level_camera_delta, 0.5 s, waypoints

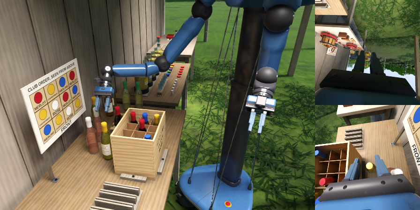R -306 598 1077, -9 71 -70, -99 0 13, 44. L 335 468 678, -34 62 -70, 90 0 -44, 20. Base. Camera 922, -1 47 88, 100 2 0

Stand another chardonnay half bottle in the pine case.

R502499499500500500500 L502500499500500500500 B500497509
